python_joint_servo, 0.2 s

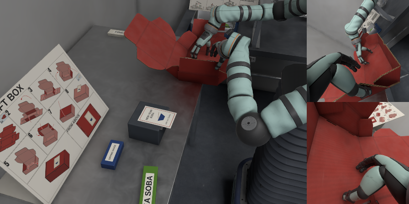R joints 31 50 -27 93 89 -69 -7, 511 -246 814, 1 1 -100, 64 77 1, 62, tips 12 1 104, 18 75 105, 3 76 105. L joints 52 33 -48 118 63 -71 26, 431 -39 936, 25 -18 -95, -32 91 -26, 52, tips 12 -6 104, 17 -70 106, 3 -71 106. Torso joints 245. Base. Camera 384 919 1556, 22 -71 -67, -96 -29 -1
right.servo_j([0.549, 0.873, -0.463, 1.626, 1.560, -1.204, -0.121])
right.gripper.move(0.062)
right.move_thumb(0.012, 0.001, 0.104)
right.move_index(0.018, 0.075, 0.105)
right.move_middle(0.003, 0.076, 0.105)
left.servo_j([0.900, 0.576, -0.846, 2.064, 1.103, -1.236, 0.461])
left.gripper.move(0.052)
left.move_thumb(0.012, -0.006, 0.104)
left.move_index(0.017, -0.070, 0.106)
left.move_middle(0.003, -0.071, 0.106)
torso.move(0.245)
base.move(0.000, 0.000, 0.000)

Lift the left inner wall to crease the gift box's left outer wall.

right.servo_j([0.541, 0.856, -0.470, 1.599, 1.550, -1.191, -0.148])
right.gripper.move(0.060)
right.move_thumb(0.012, 0.003, 0.104)
right.move_index(0.018, 0.075, 0.106)
left.servo_j([1.093, 0.460, -0.915, 1.875, 1.309, -1.330, 0.469])
left.gripper.move(0.049)
left.move_thumb(0.012, -0.010, 0.104)
left.move_index(0.017, -0.071, 0.106)
torso.move(0.244)
